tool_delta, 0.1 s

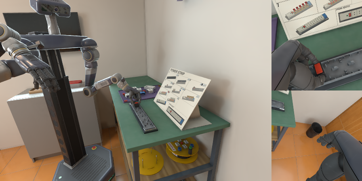R -378 141 519, 0 100 0, 94 0 -35, 96, tips 15 -12 123, 21 106 124, 4 106 125, -13 107 122, -28 104 102. L -21 406 888, 11 90 -43, -95 -2 -30, 14, tips 14 -27 124, 15 -66 125, 6 -45 63, -10 -43 56, -22 -42 51. Base. Camera 454, -2 33 95, 100 6 0

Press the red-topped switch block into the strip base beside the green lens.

R500500500500500500500t500500500 L498500501500500500487t502481495i503519494m500500500r500501501l501501501 B500500500
